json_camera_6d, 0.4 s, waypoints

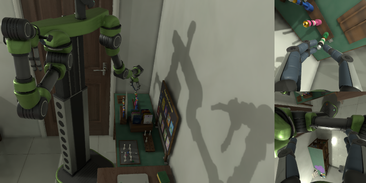R -434 -165 989, -7 50 86, 4 86 -50, 126, tips 0 -75 146, 12 74 147, -12 74 147. L -15 -26 2305, 12 89 44, -83 -16 54, 14, tips 0 15 144, 12 -16 146, -12 -16 146. Base. Camera 2165, 9 -82 -56
{"right": {"position": [-0.434, -0.165, 0.989], "rotation": [0.997, 0.004, 0.078, 0.035, 0.865, -0.501], "gripper": 0.126, "thumb": [0.000, -0.075, 0.146], "index": [0.012, 0.074, 0.147], "middle": [-0.012, 0.074, 0.147]}, "left": {"position": [-0.015, -0.026, 2.305], "rotation": [-0.548, 0.431, -0.717, -0.828, -0.160, 0.537], "gripper": 0.014, "thumb": [0.000, 0.015, 0.144], "index": [0.012, -0.016, 0.146], "middle": [-0.012, -0.016, 0.146]}, "base": [0.000, 0.000, 0.000]}

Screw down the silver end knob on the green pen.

{"right": {"position": [-0.434, -0.165, 0.989], "rotation": [0.997, 0.004, 0.078, 0.036, 0.865, -0.500], "gripper": 0.126, "thumb": [0.000, -0.075, 0.146], "index": [0.012, 0.074, 0.147], "middle": [-0.012, 0.074, 0.147]}, "left": {"position": [-0.016, -0.024, 2.302], "rotation": [0.484, 0.533, -0.694, -0.867, 0.401, -0.297], "gripper": 0.018, "thumb": [0.000, 0.018, 0.145], "index": [0.012, -0.018, 0.147], "middle": [-0.012, -0.018, 0.147]}, "base": [0.000, 0.000, 0.000]}
